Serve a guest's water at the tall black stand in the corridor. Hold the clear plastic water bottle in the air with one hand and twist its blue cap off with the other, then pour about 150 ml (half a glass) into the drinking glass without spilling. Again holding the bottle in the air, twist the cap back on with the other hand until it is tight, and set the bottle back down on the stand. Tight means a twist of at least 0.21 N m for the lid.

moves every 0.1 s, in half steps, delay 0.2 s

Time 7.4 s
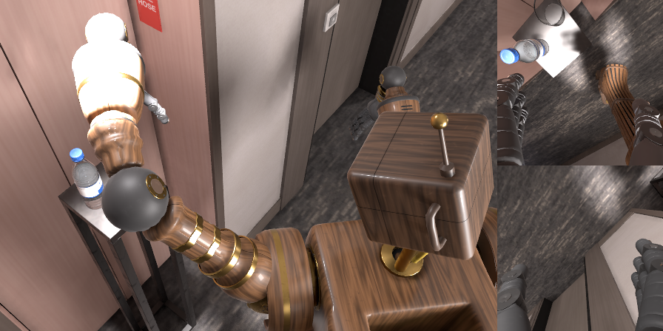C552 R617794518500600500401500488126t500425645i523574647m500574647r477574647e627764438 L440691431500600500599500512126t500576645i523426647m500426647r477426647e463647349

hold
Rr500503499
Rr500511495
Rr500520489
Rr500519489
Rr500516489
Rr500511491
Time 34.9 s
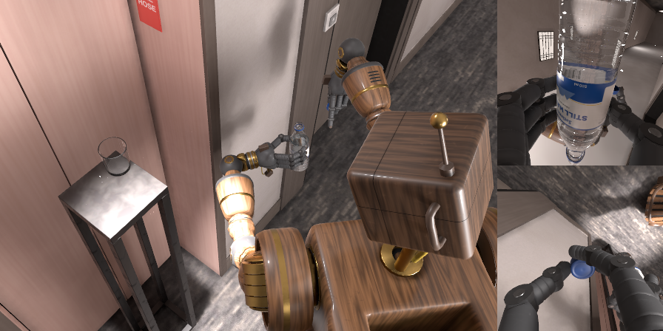C552 R578774528492600505510506401026t500480645i523497643m500524647r477587641e608734445 L548787493597482518483506598050t500537645i523469646m500468646r477468646e504791397

L455404421498536486500
L456404419498534486500
L457406420496536487500
L457406420496538487500
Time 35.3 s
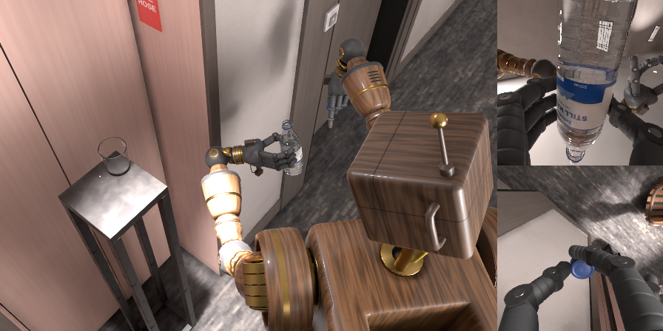C552 R578774528492600505510506401026t500480645i523497643m500524647r477587641e608734445 L537767475596473492510509599050t500537645i523469646m500468646r477468646e497791394

L457406420498536486500
L455406421498538486500
L455408421496540485500
L453408420496542485500
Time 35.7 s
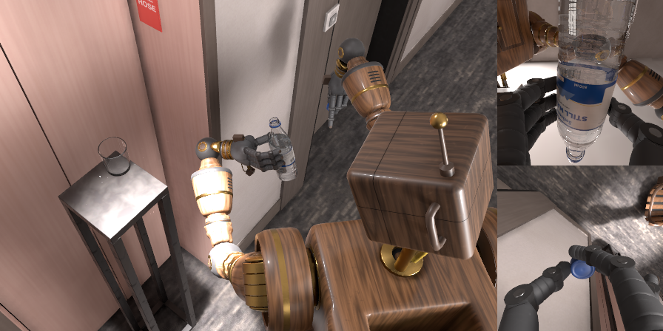C552 R578774528492600505510506401026t500480645i523497643m500524647r477587641e608734445 L527744454586463465541510591050t500537645i523469646m500468646r477468646e491790393

L452412422498542486500
L450418426498544486500
L446424430498546486500
L445430436500546487500
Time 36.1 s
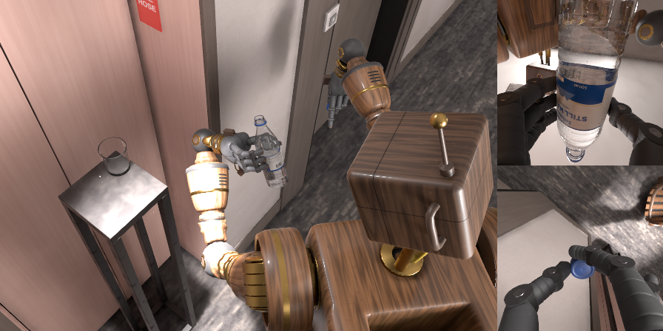C552 R578774528492600505510506401026t500480645i523497643m500524647r477587641e608734445 L517728438570456444565507576050t500537645i523469646m500468646r477468646e488788394

L444440443502544487500
L443450449502544487500
L439458456502546487500
L437470464502546487500
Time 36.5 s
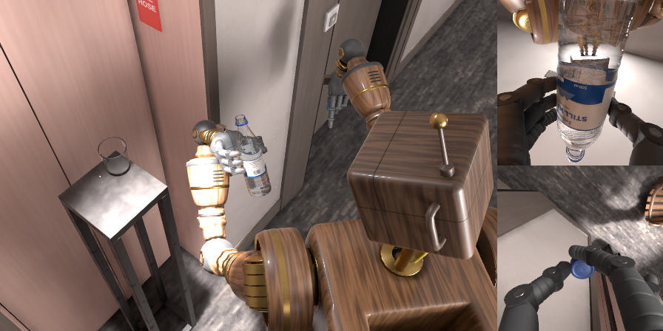C552 R578774528492600505510506401026t500480645i523497643m500524647r477587641e608734445 L504714424544453424587500550050t500537645i523469646m500468646r477468646e488787396

L434480471503544486500
L431488477503544486500
L428496482503546486500
L425504489504546484500
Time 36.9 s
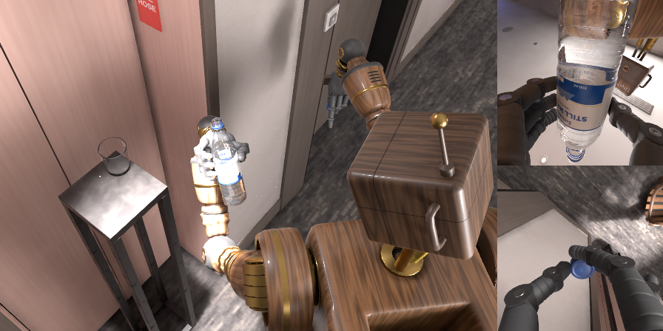C552 R578774528492600505510506401026t500480645i523497643m500524647r477587641e608734445 L489709415512453413598491518050t500537645i523469646m500468646r477468646e490787397

L425508494505544485500
L423514497503544486500
L421518501503544486500
L419522506504544484500
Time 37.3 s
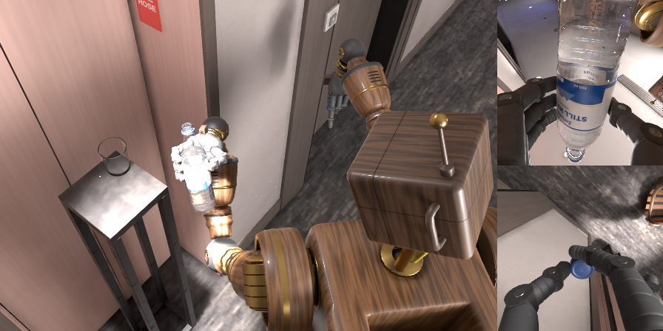C552 R578774528492600505510506401026t500480645i523497643m500524647r477587641e608734445 L472711413478457412597482485050t500537645i523469646m500468646r477468646e491789395

L418526508502544483500
L420528511501546485500
L421528514501546485500
L422530517501544485500
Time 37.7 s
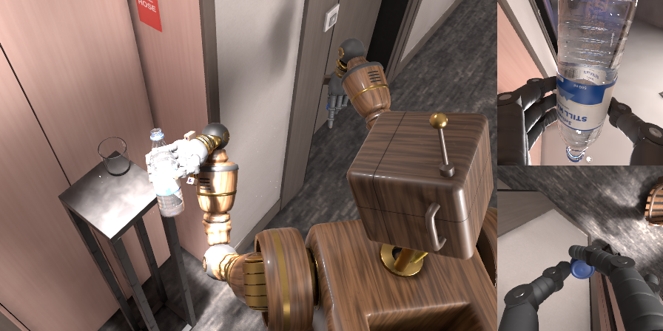C552 R578774528492600505510506401026t500480645i523497643m500524647r477587641e608734445 L454717414446464424584472454050t500537645i523469646m500468646r477468646e488791389

L423530519501544485500
L426530523499544484500
L429530525499544484500
L433532527499544484500
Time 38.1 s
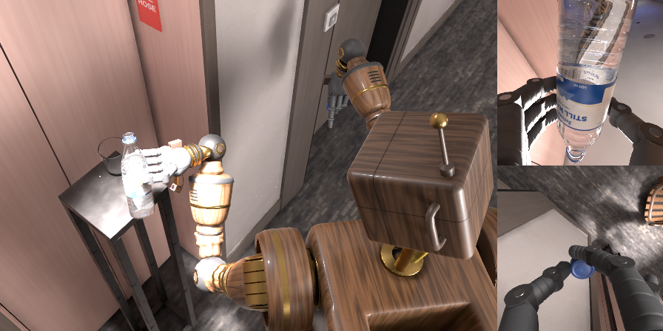C552 R578774528492600505510506401026t500480645i523497643m500524647r477587641e608734445 L436724418421472446561466429050t500537645i523469646m500468646r477468646e480792379

L436530530496544485500
L441528533495544484500
L446528536493544483500
L451528536491542482500
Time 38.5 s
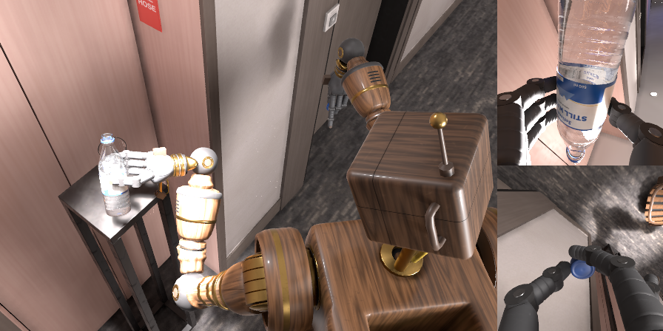C552 R578774528492600505510506401026t500480645i523497643m500524647r477587641e608734445 L421732424405482475531460414050t500537645i523469646m500468646r477468646e465787365

L456526534487538482500
L467524526478532487500
L477520515469524491500
L488518501462514496500
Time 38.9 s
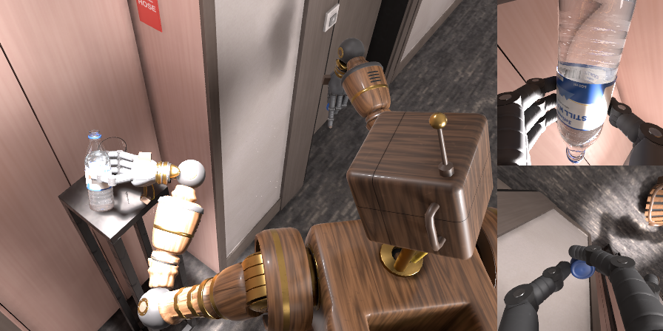C552 R578774528492600505510506401026t500480645i523497643m500524647r477587641e608734445 L410739433400494505499450413050t500536645i523469646m500468646r477468646e446771350

L496516491459506502500
L499516488460500504500
L498514490462500505500
L499514493464500504500
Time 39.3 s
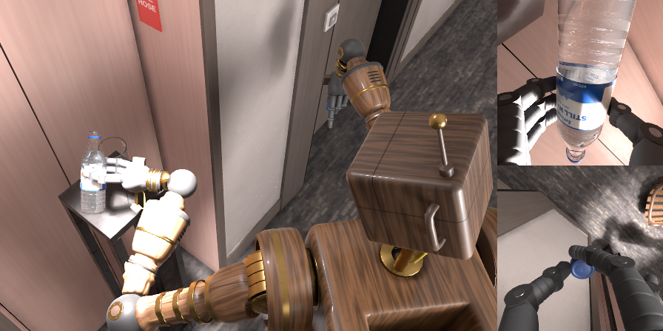C552 R578774528492600505510506401026t500480645i523497643m500524647r477587641e608734445 L407744433401499515490428432050t500536645i523469646m500468646r477468646e439759343

L499510493469500504500
L501504494483500503500
hold
hold
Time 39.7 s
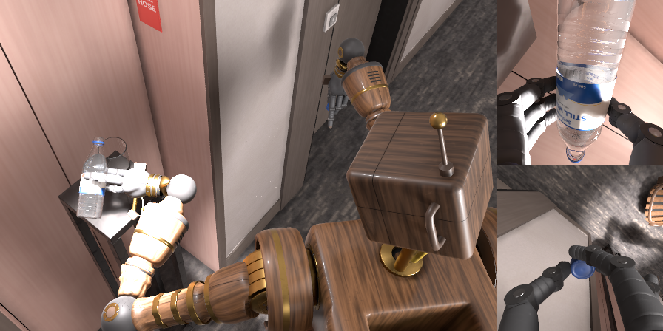C552 R578774528492600505510506401026t500480645i523497643m500524647r477587641e608734445 L407747431401499516493413452050t500536645i523469646m500468646r477467646e438756341

hold
hold
L501498498497500501500
R501500498
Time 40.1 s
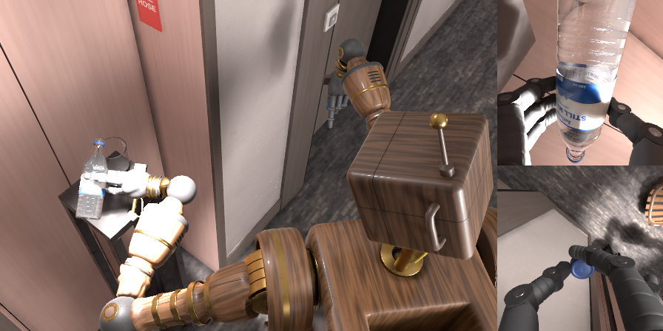C552 R578774528492600505510506401026t500480645i523497643m500524647r477587641e608734445 L407747431401500516493413452050t500536645i523469646m500468646r477467646e438757341

hold
hold
L502496501497500501500
L500500500487502503500
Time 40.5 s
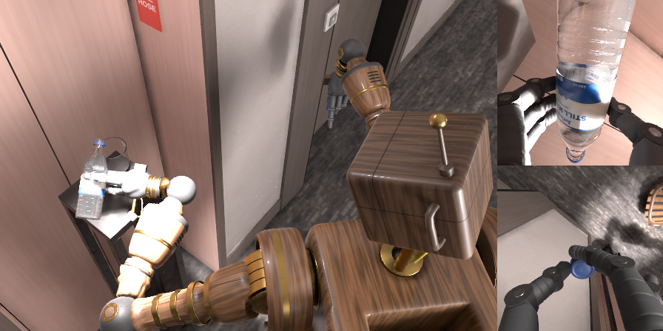C552 R578774528492600505510506401026t500480645i523497643m500524647r477587641e608734445 L407747431401499516493412452050t500536645i523469646m500468646r477467646e438756341

L500502500477504506500
L500502500472504506500t500477494i500512498m500513498r500512498
L501500498470502505500
L502494496469500504500
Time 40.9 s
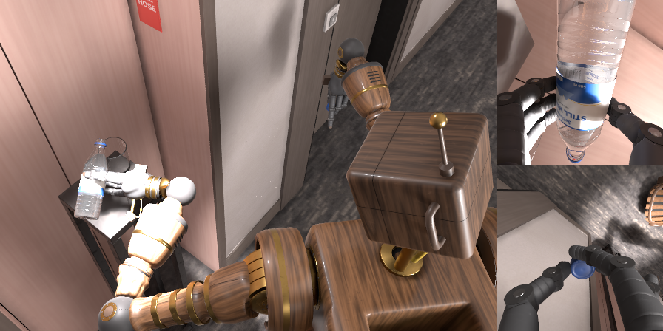C552 R578774528492600505510506401026t500480645i523497643m500524647r477587641e608734445 L407748432402499517495407463050t500536645i523468646m500468646r477467646e437754340

L502490496471498503500
L501492498483500503500
L501494498493500501500
hold
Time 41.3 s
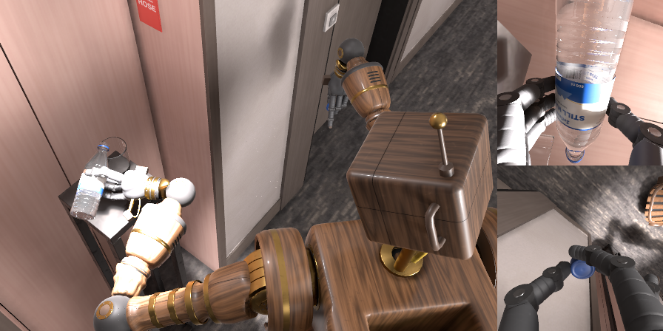C552 R578774528492600505510506401026t500480645i523497643m500524647r477587641e608734445 L407747431402500518497401484050t500535644i523468647m500467647r477467646e435751340

L501496498497500501500
hold
hold
L501496498497500501500
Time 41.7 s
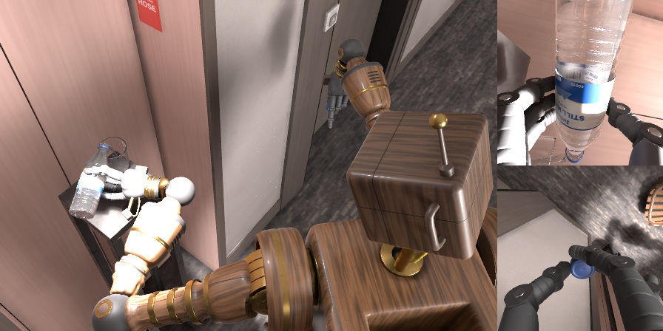C552 R578774528492600505510506401026t500480645i523497643m500524647r477587641e608734445 L406747431402500518498401486050t500535644i523468647m500467647r477467646e435750340

L501494498
L503494499497500501500
hold
L501496498498500499500
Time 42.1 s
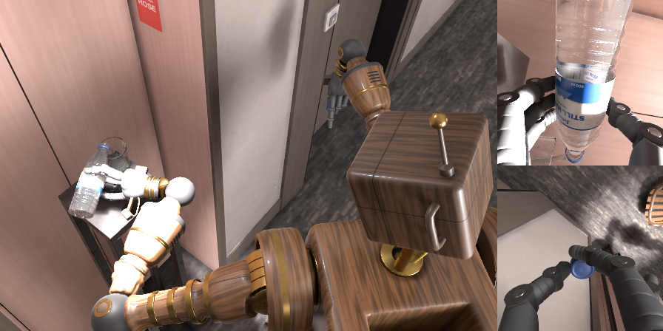C552 R578774528492600505510506401026t500480645i523497643m500524647r477587641e608734445 L406747431402499518498401487050t500535644i523468647m500467647r477467646e435750340

L501496498497500501500
L501496498497500501500
L501496498
L503494499497500501500
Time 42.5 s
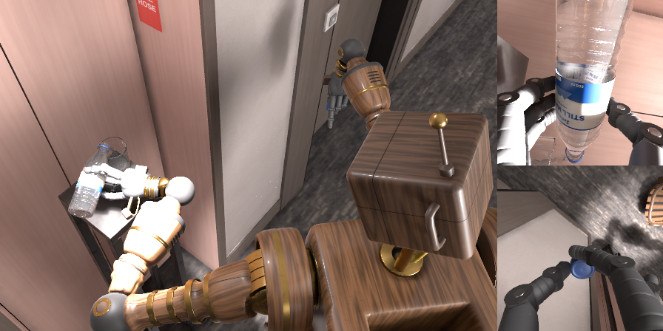C552 R578774528492600505510506401026t500480645i523497643m500524647r477587641e608734445 L406747431402500518498401489050t500535644i523468647m500467647r477467646e434749340

hold
Rt500508498 L501496498497500501500
L501496498
L503496499497500501500
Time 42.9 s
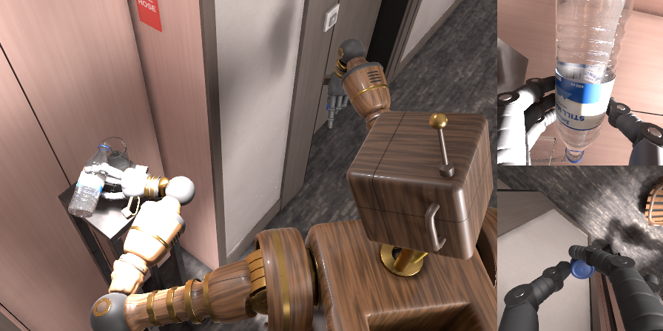C552 R578774528492600505510506401026t500480645i523497643m500524647r477587641e608734445 L406746431402500518499400490050t500535644i523468647m500467647r477467646e434748340

hold
L501496498498500499500
L501494498
L501494498497500501500
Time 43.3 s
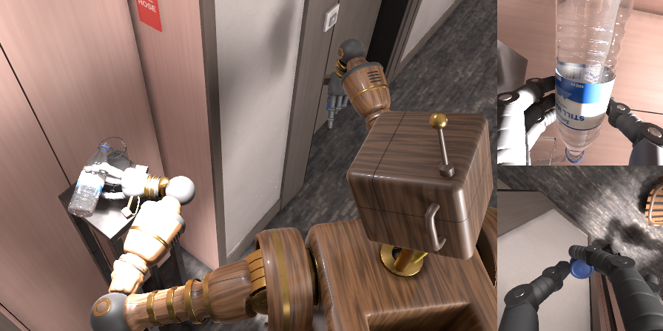C552 R578774528492600505510506401026t500480645i523497643m500523646r477587641e608734445 L407746431402500518499400492050t500535644i523468647m500467647r477467646e434748340

hold
L502496501497500501500
hold
L501496498497500501500
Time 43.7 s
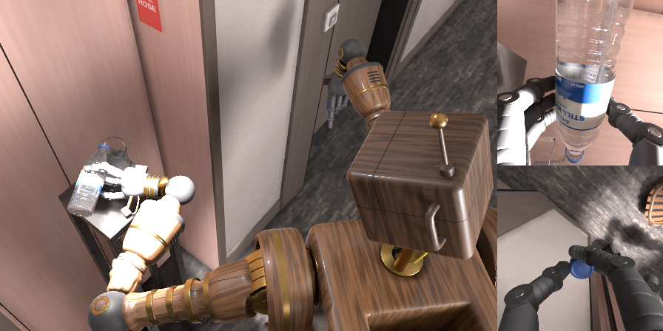C552 R578774528492600505510506401026t500479645i523497643m500523646r477587641e608734445 L406745431402500518499400493050t500535644i523468647m500467647r477467646e434748341

hold
L501496498498500499500
L503496499498500499500
L503494499497500501500
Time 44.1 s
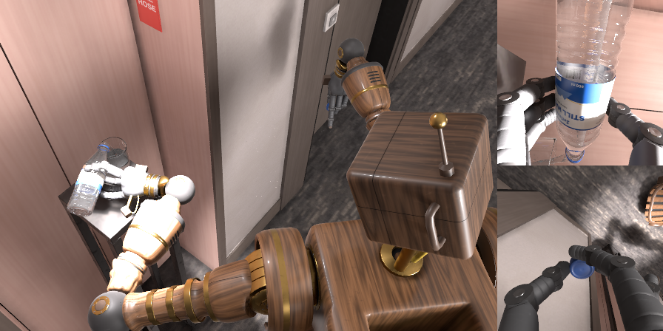C552 R578774528492600505510506401026t500479645i523497643m500523646r477587641e608734445 L406745431402500518499400495050t500535644i523468647m500467647r477467646e434747341

L501496498497500501500
L500496500497500501500
L500498500500500500500
L501508498512500499500
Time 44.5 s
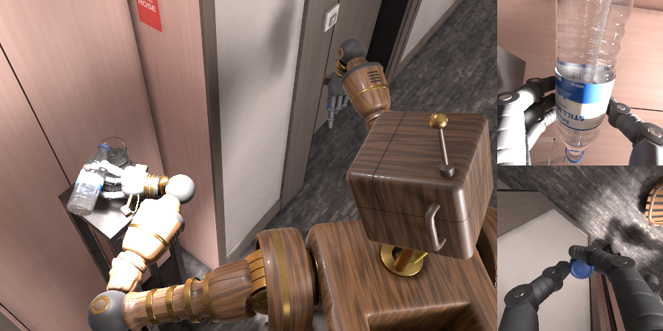C552 R578774528492600505510506401026t500479645i523497643m500523646r477587641e608734445 L407744431402500518499400496050t500535644i523468647m500467647r477467646e434747341

L501516498524500496500
L503516499532500494500
L502510501534500495500
L502502501534500495500
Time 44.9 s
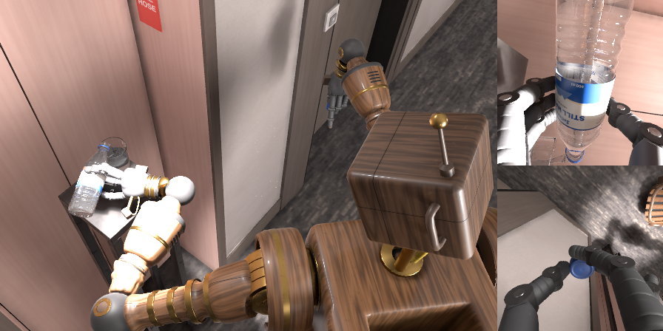C552 R578774528492600505510506401026t500479645i523497643m500523646r477587641e608734445 L406747431402500518497401484050t500535644i523468647m500467647r477467646e436752340

L502494501536500496500
L503488504536500496500
L502486505534500495500
L503484504531500496500
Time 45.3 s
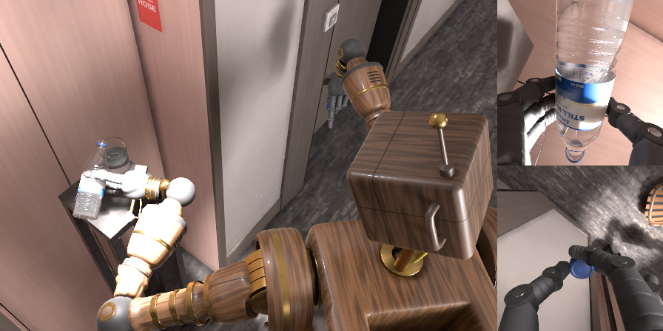C552 R578774528492600505510506401026t500479645i523497643m500523646r477587641e608734445 L407747432402498517493411454050t500535644i523468647m500467647r477467646e437756341

L501484503529500497500
L502488501517500497500
hold
Rt500510496m500485495
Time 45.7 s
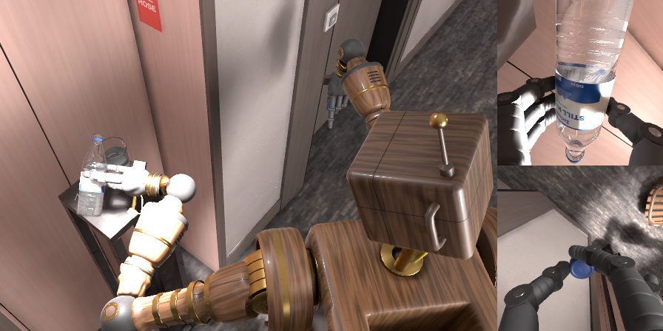C552 R578774528492600505510506401026t500479645i523497643m500523646r477587641e608734445 L407745433401498517491423437050t500535644i523468647m500467647r477467646e438757342

hold
hold
hold
L500498500500500500500
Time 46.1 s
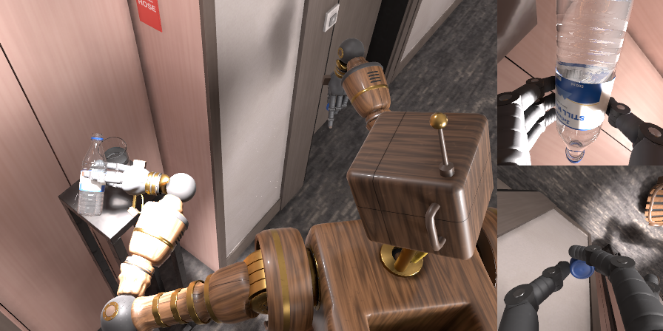C552 R578774528492600505510506401026t500480645i523497643m500523646r477587641e608734445 L407744433401498517491423437050t500535644i523468647m500467647r477467646e438757342

hold
hold
hold
hold
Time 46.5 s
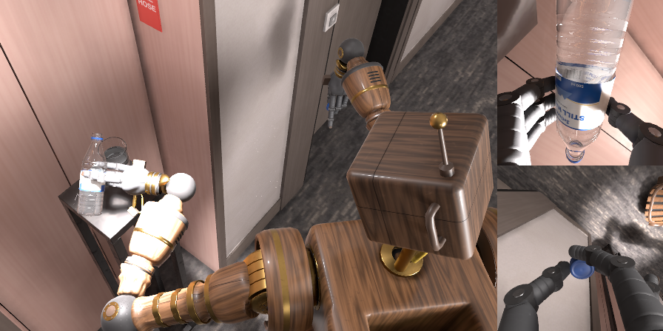C552 R578774528492600505510506401026t500480645i523497643m500523646r477587641e608734445 L407745433401498517491423437050t500535644i523468647m500467647r477467646e438757342

hold
hold
hold
hold
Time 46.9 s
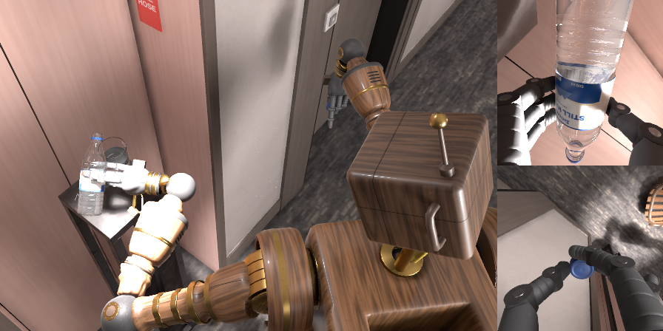C552 R578774528492600505510506401026t500480645i523497643m500523646r477587641e608734445 L407744433401498517491423437050t500535644i523468647m500467647r477467646e438757342

hold
hold
hold
hold
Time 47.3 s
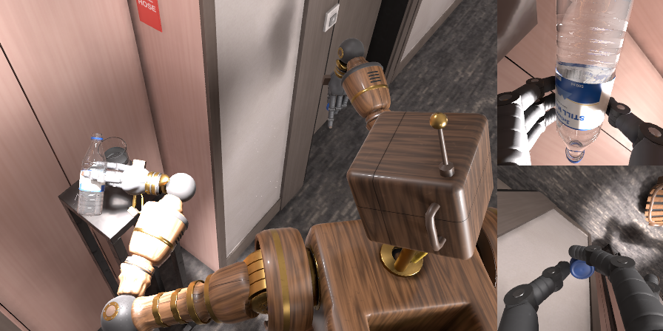C552 R578774528492600505510506401026t500480645i523497643m500523646r477587641e608734445 L407744433401498517491423437050t500535644i523468647m500467647r477467646e438757342

hold
hold
hold
hold
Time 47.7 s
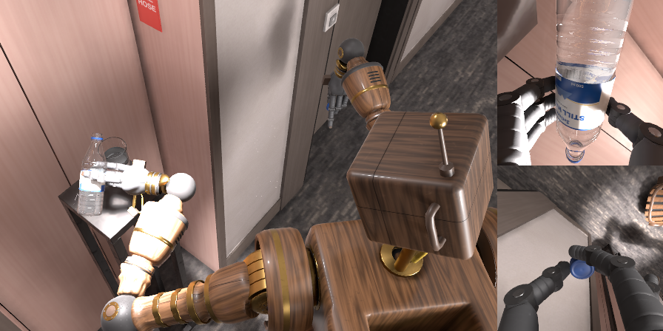C552 R578774528492600505510506401026t500480645i523497643m500523646r477587641e608734445 L407744433401498517491423437050t500535644i523468647m500467647r477467646e438757342

hold
hold
L502490501513500497500
L504484504527500496500
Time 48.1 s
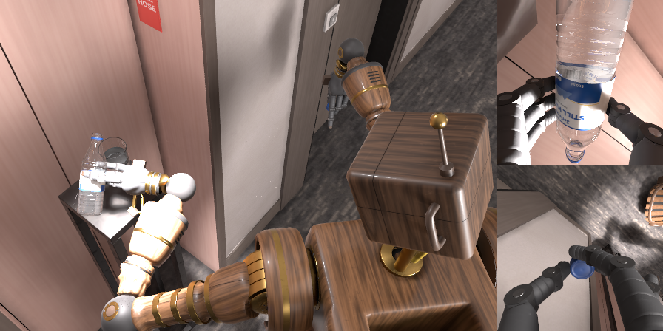C552 R578774528492600505510506401026t500480645i523497643m500523646r477587641e608734445 L407744433401498517491423437050t500535644i523468647m500467647r477467646e438757342

L506480505535498497500
L509480504537496498500
L515478496533490501500
L522476487529482505500
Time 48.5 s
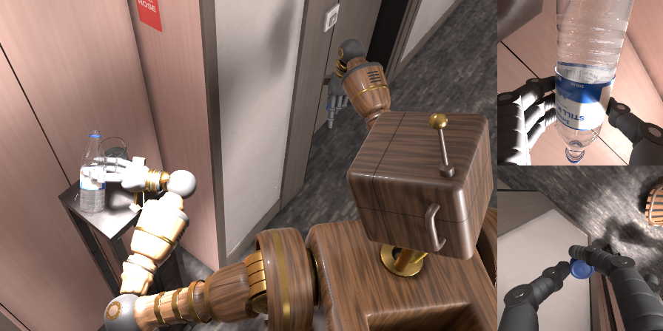C552 R578774528492600505510506401026t500480645i523497643m500523646r477587641e608734445 L407741434401496515490439422050t500535644i523468647m500467647r477467646e441763346

L531474478521474513500
L540472469512466515500
L547472465508462515500
L548472466505462516500
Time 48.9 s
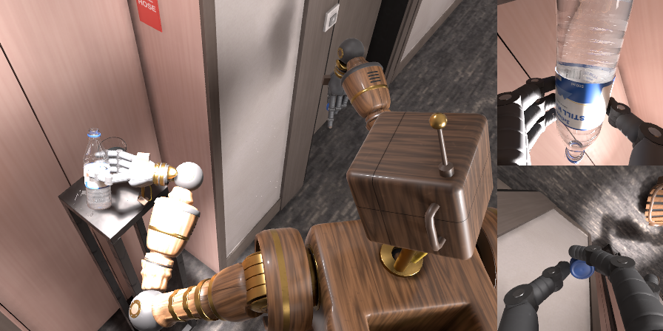C552 R578774528492600505510506401026t500480645i523497643m500523646r477587641e608734445 L413736430401489498507455411050t500535644i523468647m500467647r477467646e456781358

L551470470502460514500
L554468469502460514500
L559468472502460514500
L562468475500460513500
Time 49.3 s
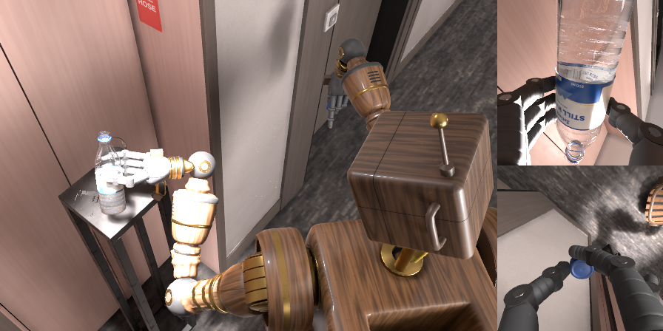C552 R578774528492600505510506401026t500480645i523497643m500523646r477587641e608734445 L424730423407480468537460416050t500535644i523468647m500467647r477467646e473791372

L564468479500460513500
L566468480497460514500
L568466481497460514500
L570466481497460514500
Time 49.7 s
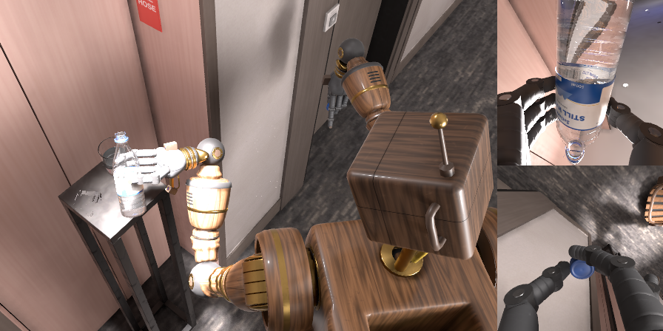C552 R578774528492600505510506401026t500480645i523497643m500523646r477587641e608734445 L439723417423472442564465432050t500535644i523468647m500467647r477467646e484792384

L571468484497460514500
L572470487496460516500
L572472491495462515500
L572474494495462513500
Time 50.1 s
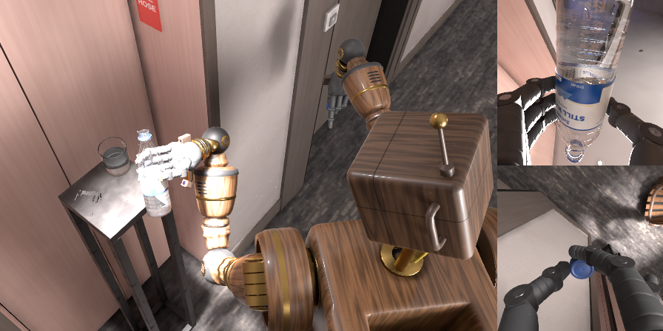C552 R578774528492600505510506401026t500480645i523497643m500523646r477587641e608734445 L457715414451462422587473459050t500535644i523468647m500468647r477467646e490790392

L572476496495460513500
L571478498495460513500
L569482501495460513500
L569486506494460513500
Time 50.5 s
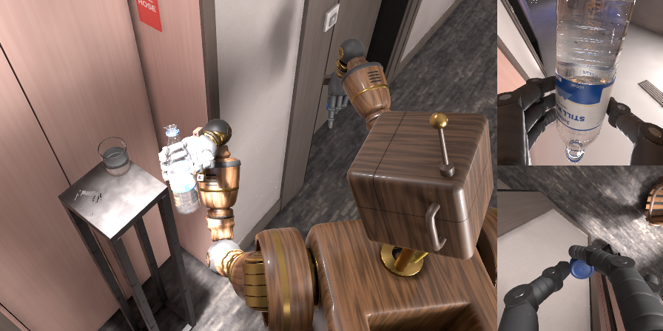C552 R578774528492600505510506401026t500480645i523497643m500523646r477587641e608734445 L472711413476457413596480483050t500535644i523468647m500468647r477467646e492788396

L566492511494460513500
L563498514494460513500
L560504519494458513500
L560512523494458513500
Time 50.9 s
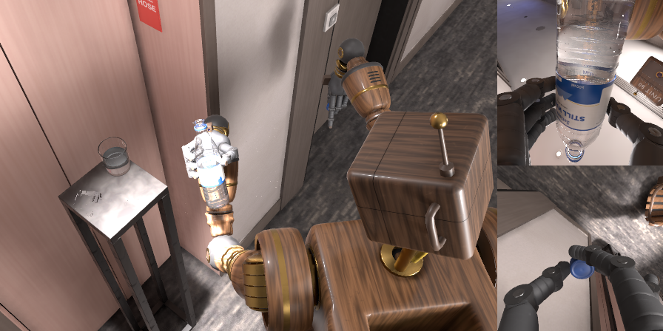C552 R578774528492600505510506401026t500480645i523497643m500523646r477587641e608734445 L490709416510452413598490517050t500535644i523468647m500468647r477467646e491787398

L557520529496460512500
L554526534496460512500
L551534541495458511500
L551542546497458510500
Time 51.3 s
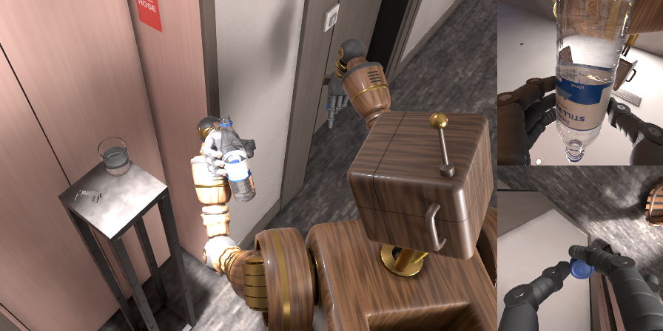C552 R578774528492600505510506401026t500480645i523497643m500523646r477587641e608734445 L502712422537451421590497543050t500535644i523468647m500468647r477467646e489787396

L548550551497460510500
L547558557499460511500
L547566562501458512500
L545572565501460512500
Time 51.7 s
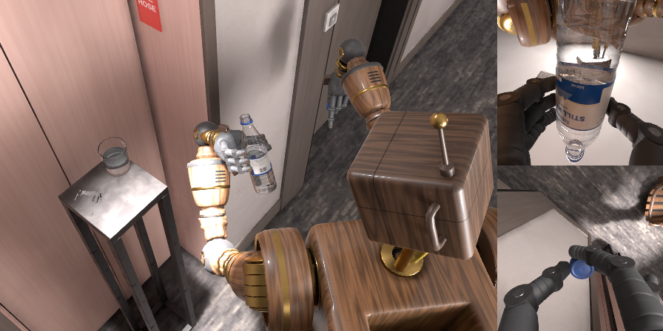C552 R578774528492600505510506401026t500480645i523497643m500523646r477587641e608734445 L514723434562453437573505569050t500535644i523468647m500468647r477467646e489788394

L544576569501462512500
L543576571501462512500
L541578570502462510500
L539580569504464511500
